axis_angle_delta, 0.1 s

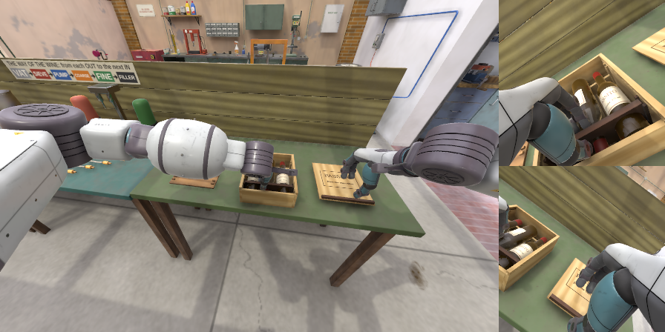R 646 -261 178, 10 1 -99, 99 10 10, 54, tips 21 21 153, 34 95 155, 9 96 154. L 709 21 76, 7 0 -100, -100 -3 -7, 20, tips 21 -38 154, 34 -78 154, 9 -79 154. Base. Camera 235 12 552, 77 11 -63, 14 -99 0

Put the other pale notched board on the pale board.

right position: 0.0 0.0 0.0; gripper: 5.4; thumb: 0.0 -0.1 0.0; index: 0.0 0.0 0.0; middle: 0.0 0.0 0.0
left position: 0.0 0.0 0.2; gripper: 2.1; thumb: 0.0 0.1 0.0; index: 0.0 -0.1 0.0; middle: 0.0 0.0 0.0
base: 0.0 0.0 0.0
